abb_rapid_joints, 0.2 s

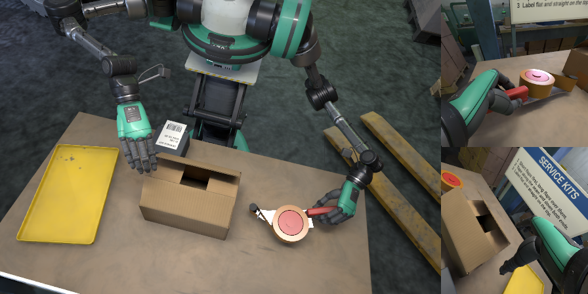R joints 93 54 -81 115 68 -54 31, 531 -84 251, 15 10 -98, 81 56 18, 96, tips 15 -12 123, 21 106 124, 4 106 125, -13 107 122, -27 102 103. L joints 1 34 30 92 78 -66 -12, 483 435 77, 22 -56 -80, -98 -13 -18, 15, tips 17 -32 124, 16 -64 126, 4 -61 125, -13 -55 121, -27 -58 109. Torso joints 253. Base. Camera 881 155 875, -56 -8 -83, -25 96 8
T_ROB_R: MoveAbsJ [93.4,54.4,-80.9,114.6,67.9,-54.5,31.5], vmax, fine, tool0;
T_ROB_R: g_MoveTo 96.0;
T_ROB_R: Set_thumb [15.5,-12.2,123.0];
T_ROB_R: Set_index [21.1,105.8,124.2];
T_ROB_R: Set_middle [3.8,106.2,125.3];
T_ROB_R: Set_ring [-12.7,106.6,121.7];
T_ROB_R: Set_little [-27.5,102.2,102.9];
T_ROB_L: MoveAbsJ [1.3,33.6,30.0,92.1,77.7,-65.5,-12.1], vmax, fine, tool0;
T_ROB_L: g_MoveTo 15.1;
T_ROB_L: Set_thumb [17.0,-32.4,123.9];
T_ROB_L: Set_index [15.6,-64.3,125.9];
T_ROB_L: Set_middle [3.9,-60.6,125.1];
T_ROB_L: Set_ring [-12.9,-54.8,120.5];
T_ROB_L: Set_little [-27.3,-57.9,109.2];
Set_torso [253.1];
Set_base [0.0,0.0,0.0];

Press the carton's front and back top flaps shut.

T_ROB_R: MoveAbsJ [93.3,54.6,-80.9,114.7,67.9,-54.4,31.5], vmax, fine, tool0;
T_ROB_R: Set_thumb [15.5,-12.4,123.7];
T_ROB_R: Set_index [21.0,105.0,124.2];
T_ROB_R: Set_ring [-12.8,106.0,121.8];
T_ROB_L: MoveAbsJ [-1.2,35.2,32.0,102.5,73.7,-65.2,-5.9], vmax, fine, tool0;
T_ROB_L: g_MoveTo 0.1;
T_ROB_L: Set_thumb [18.2,-69.1,105.3];
T_ROB_L: Set_index [19.6,-38.1,115.8];
T_ROB_L: Set_middle [4.0,-50.5,120.1];
T_ROB_L: Set_ring [-11.5,-50.4,119.2];
T_ROB_L: Set_little [-27.3,-57.8,109.2];
Set_base [0.1,0.2,0.0];
